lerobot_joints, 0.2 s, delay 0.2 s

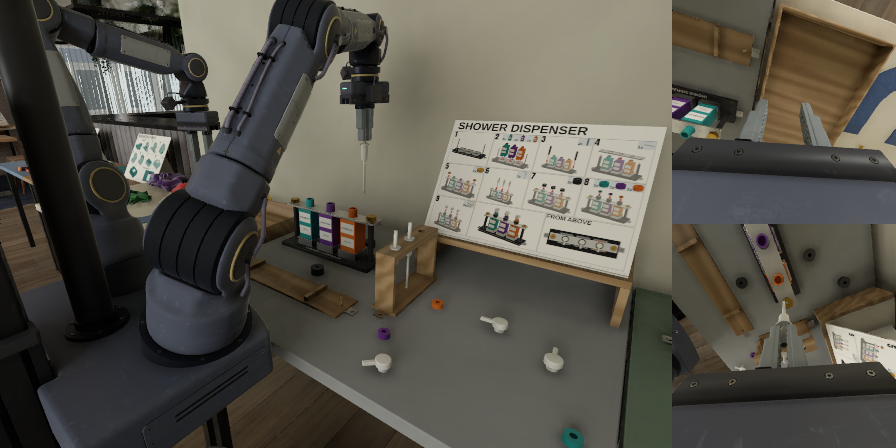R joints -24 45 -7 45 -14 97 126, 573 -94 341, 0 0 -100, 95 -31 0, 7. L joints 20 1 19 104 -21 75 15, 372 299 280, 0 0 -100, -19 98 0, 38. Torso joints 516. Base. Camera -163 -608 444, 72 60 -35, 63 -77 -2
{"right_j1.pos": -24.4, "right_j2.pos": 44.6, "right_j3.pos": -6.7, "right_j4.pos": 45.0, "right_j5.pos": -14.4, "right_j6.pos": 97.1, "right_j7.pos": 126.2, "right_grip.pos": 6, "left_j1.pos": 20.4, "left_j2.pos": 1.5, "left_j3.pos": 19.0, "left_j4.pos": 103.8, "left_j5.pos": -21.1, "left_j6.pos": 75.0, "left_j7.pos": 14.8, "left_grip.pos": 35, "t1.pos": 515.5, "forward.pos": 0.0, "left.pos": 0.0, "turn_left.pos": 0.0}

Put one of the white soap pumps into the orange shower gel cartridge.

{"right_j1.pos": -26.6, "right_j2.pos": 47.8, "right_j3.pos": -6.1, "right_j4.pos": 46.1, "right_j5.pos": -14.1, "right_j6.pos": 93.8, "right_j7.pos": 127.4, "right_grip.pos": 0, "left_j1.pos": 20.4, "left_j2.pos": 1.4, "left_j3.pos": 19.0, "left_j4.pos": 103.8, "left_j5.pos": -21.1, "left_j6.pos": 75.0, "left_j7.pos": 14.8, "left_grip.pos": 35, "t1.pos": 515.6, "forward.pos": -0.1, "left.pos": 0.1, "turn_left.pos": 0.0}
